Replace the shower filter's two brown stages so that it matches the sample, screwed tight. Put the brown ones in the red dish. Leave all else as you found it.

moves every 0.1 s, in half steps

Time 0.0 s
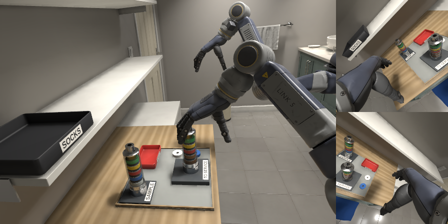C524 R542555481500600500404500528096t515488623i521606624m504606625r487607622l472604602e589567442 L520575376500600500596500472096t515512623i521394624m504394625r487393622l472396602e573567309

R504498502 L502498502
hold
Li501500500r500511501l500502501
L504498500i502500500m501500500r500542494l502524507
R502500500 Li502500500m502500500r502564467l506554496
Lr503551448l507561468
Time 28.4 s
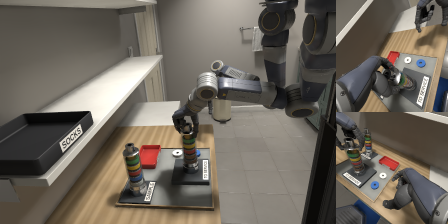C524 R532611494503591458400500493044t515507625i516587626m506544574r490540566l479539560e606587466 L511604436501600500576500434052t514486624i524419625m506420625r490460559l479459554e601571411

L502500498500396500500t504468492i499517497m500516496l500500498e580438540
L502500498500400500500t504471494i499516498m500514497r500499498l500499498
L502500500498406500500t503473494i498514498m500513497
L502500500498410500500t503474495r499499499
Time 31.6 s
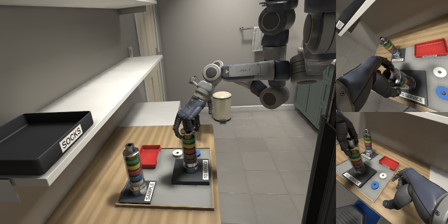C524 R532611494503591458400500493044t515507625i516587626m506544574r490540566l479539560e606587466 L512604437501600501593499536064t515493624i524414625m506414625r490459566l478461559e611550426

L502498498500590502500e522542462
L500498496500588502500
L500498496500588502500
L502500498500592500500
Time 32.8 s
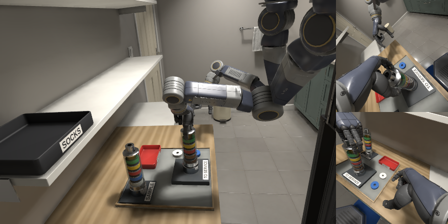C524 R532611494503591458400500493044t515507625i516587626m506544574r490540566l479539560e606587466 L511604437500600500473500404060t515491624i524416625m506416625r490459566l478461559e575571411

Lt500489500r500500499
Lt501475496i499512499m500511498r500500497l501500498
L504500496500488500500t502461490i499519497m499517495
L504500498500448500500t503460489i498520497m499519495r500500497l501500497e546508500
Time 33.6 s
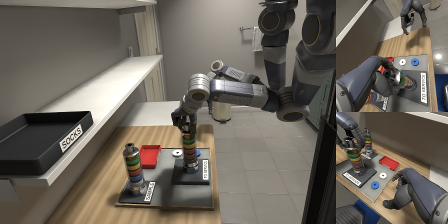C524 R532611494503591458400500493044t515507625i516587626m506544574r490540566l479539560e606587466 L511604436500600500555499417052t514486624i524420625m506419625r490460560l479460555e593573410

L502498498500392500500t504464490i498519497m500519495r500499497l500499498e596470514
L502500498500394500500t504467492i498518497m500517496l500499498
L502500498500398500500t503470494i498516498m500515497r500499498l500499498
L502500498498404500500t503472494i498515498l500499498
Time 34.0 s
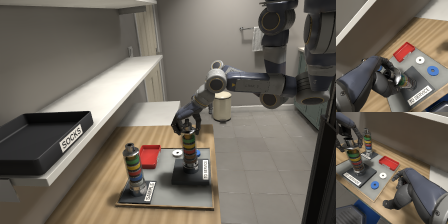C524 R532611494503591458400500493044t515507625i516587626m506544574r490540566l479539560e606587466 L511604436501600501598499480053t515487624i524419625m507419625r490459557l478459552e611563416

L502500500498410500500t503473495i498514498m499514497r499499499
L502500500498412500500r499499499
L502500498500410500500t503470494i499516498m500515497
L502500498500408500500t504467492i499517497m500517496r500499499
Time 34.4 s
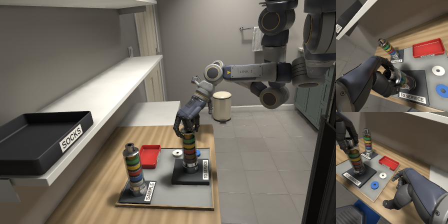C524 R532611494503591458400500493044t515507625i516587626m506544574r490540566l479539560e606587466 L512604437500600501589499546053t515487624i524420625m506419625r490458556l478458551e612552425

L500500498498400500500t504464491i498519497m500518495
L500500498498392500500e416460546
L500498498500390500500t504463490
L500498498500390500500
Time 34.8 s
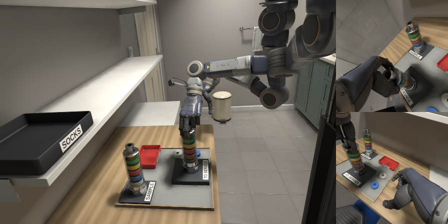C524 R532611494503591458400500493044t515507625i516587626m506544574r490540566l479539560e606588466 L512604437500600500527500596052t515487624i524420625m506420625r490457556l478458551e595545433

L498498496500390500500e382452520
L498498496502390500500
L500498496502390500500t504464491
L500498494500398498500t503473495i499514498m500513497e398464488
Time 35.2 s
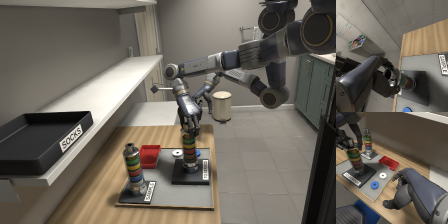C524 R532611494503591458400500493044t515507625i516587626m506544574r490540566l479539560e606587466 L512604437499600500448500585052t515487624i523420625m506420625r490457556l478458551e571536435

L500498494500438498500t501491499i500505499m500505499
Lt500501500i500499500m500499500
L500498496502496500500t501502500i500498500m500498500
Lt501502500i500496500m500497500
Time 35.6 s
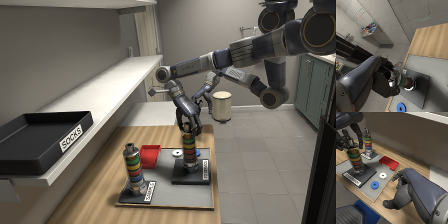C524 R532611494503591458400500493044t515507625i516587626m506544574r490540566l479539560e606587466 L511603437500600500433500574057t514490624i524418625m506418625r490457556l478458551e564533434

Lt501503500i500495500m500496500
Lt501505500i500495500m500495500r500500503l500501504
Lt501503500i500498500m500498500r500501504l500501503
Lt500501500r500502507l501502506
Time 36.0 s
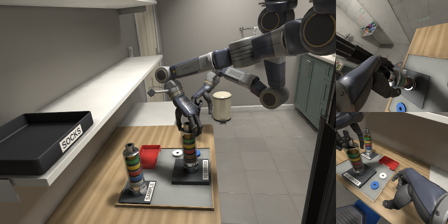C524 R532611494503591458400500493044t515507625i516587626m506544574r490540566l479539560e606587466 L511604437500600500433500574065t515494624i524413625m506413625r490458559l478459554e564533434

L504498498500526500500t500499500i500501500r500501504l500501503
L504500498500570500500r500499503l500500503
L504500498500598502500t500499500r500500502l500500502e594534510
L504498498500608502500r500500502l501501502
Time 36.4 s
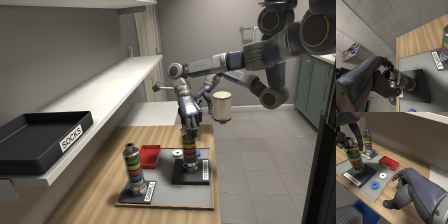C524 R532611494503591458400500493044t515507625i516587626m506544574r490540566l479539560e606587466 L511604437500600501482499598064t515493624i524414625m506414625r490458564l478460558e576537436

L504498498500610500500l501501502e612540492
L502500498500610500500r500501501
L500500498500608500500r500501501e602540470
L500498498498608502500
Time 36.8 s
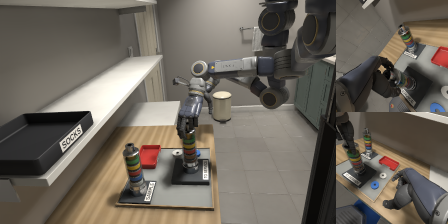C524 R532611494503591458400500493044t515507625i516587626m506544574r490540566l479539560e606588466 L511604437501600501562499579064t515493624i524414625m506414625r490459565l479461560e600547432

L504500498500606502500r500500501e580530460
L504500496500602500500r500500501
L502500496500598500500e534546454
L502500496500594502500
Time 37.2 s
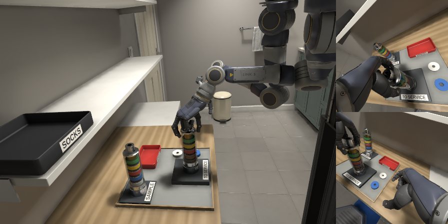C524 R532611494503591458400500493044t515507625i516587626m506544574r490540566l479539560e606587466 L512604437501600500599499513064t515493624i524414625m506414625r490460566l479461560e613555423

L500498498500590502500
L500498498500590500500
L502500498500596500500
L502500500500602500500
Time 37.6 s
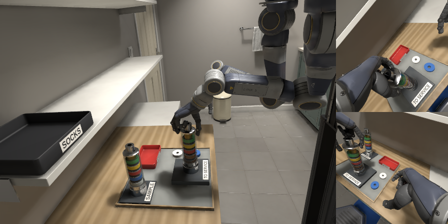C524 R532611494503591458400500493044t515507625i516587626m506544574r490540566l479539560e606587466 L511603436500600499584500445064t515493624i524414625m506414625r490460566l479461560e608567414

L504500500500608500500
L504502498502610498500e400526488
L504502496502610498500
L502500498500610498500e392492510
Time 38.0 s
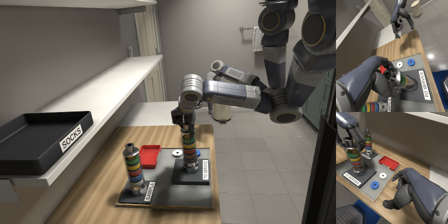C524 R532611494503591458400500493044t515507625i516587626m506544574r490540566l479539560e606587466 L511604437499600500516500401064t515493624i524414625m506414625r490460566l479461560e588573409

L502500498500610498500t500499500i500501500m500501500
L502498496500580498500t500491500i500509500m500509500
L502498494500534500500t500494500i500503500m500503500
Lt501481498i499509499m500509498r500500498l500499498
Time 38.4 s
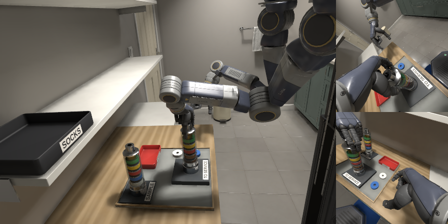C524 R532611494503591458400500493044t515507625i516587626m506544574r490540566l479539560e606587466 L511603437499600500469500405056t515488624i524417625m506418625r490460566l479461560e572571410

Lt502469493i499516498m500514496r500500497l501500497
L504500498500470498500t503460489i498521497m500519495l501500497e524502506
L504500498500424498500r500500497l501499497
L504498500500398500500t505459488i498524496m499521495r500500497l501500497e594516494
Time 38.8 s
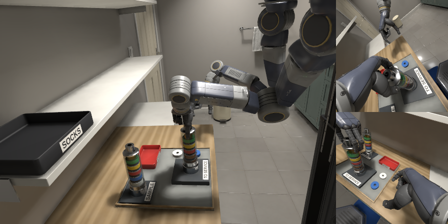C524 R532611494503591458400500493044t515507625i516587626m506544574r490540566l479539560e606587466 L511604436500600499506499400052t514486624i524419625m506419625r490460562l479460556e579572410

L504498500500390500500i498523496l500500498
L502500498502390500500r500500497l500500498e604500492
L502500498502390500500t506462489i498520496m500518495l500500498
L502500498500392500500t506465491i498518497m500516496r500499497l500499498e592460522
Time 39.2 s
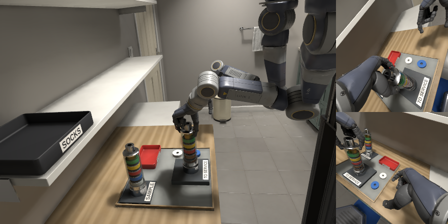C524 R532611494503591458400500493044t515507625i516587626m506544574r490540566l479539560e606587466 L511603436501600500578500437052t514486624i524419625m506420625r490460559l479460553e601572409

L502500498500396500500t506468492i498517497m500515496l500499498
L502500498500400500500t505471494i498516498m500514497r500499498
L502500498498404500500t504472494m500513497l500499499
L502500500498406500500r499499499l500499499
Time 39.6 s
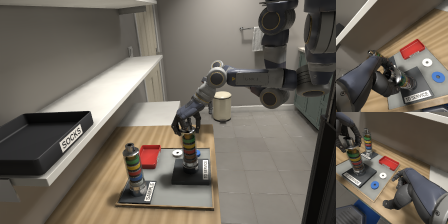C524 R532611494503591458400500493044t515507625i516587626m506544574r490540566l479539560e606587466 L511603436501600500600499506052t515486625i524419625m506420625r490459557l478459551e613558419

L502500500500406502500
L502500500500404502500t503469493m500514497r500499499
L500500500500400500500t503468492i498518497m500515496r500499499
L500500498500394500500t503467492
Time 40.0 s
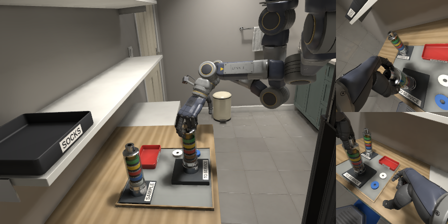C524 R532611494503591458400500493044t515507625i516587626m506544574r490540566l479539560e606587466 L512603437500600501576499565052t515486624i524419625m506420625r490458556l478458551e607550428

L500500498498390500500
L498500498498390500500e394452538
L498498496500390500500
L500498496502388500500
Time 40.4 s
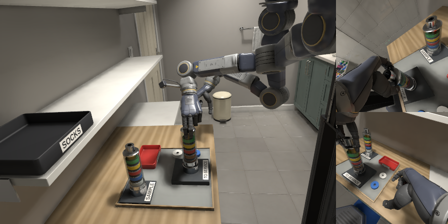C524 R532611494503591458400500493044t515507625i516587626m506544574r490540566l479539560e606588466 L512603437500600500493500600052t514486624i523419625m506420625r490457556l478458551e585541435

L500500494500388500500e384456500
L500498494500392500500t504470494i499516498m500514497
L500498494500424500500t502486498i500507499m500506499
L500498494500468500500t500501500i500499500m500499500
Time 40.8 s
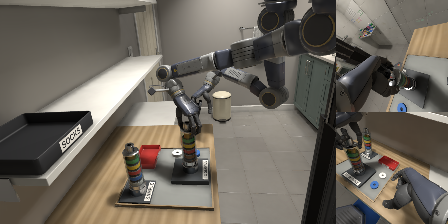C524 R532611494503591458400500493044t515507625i516587626m506544574r490540566l479539560e606588466 L511603437500600500434500575053t513487624i524419625m505420625r490457556l478458551e565534434

Lt501501500i500498500m500498500
Lt501502500i500497500m500497500
Lt501502500i500496500m500496500
Lt502506500i500495500m500495500r500502502l500501501
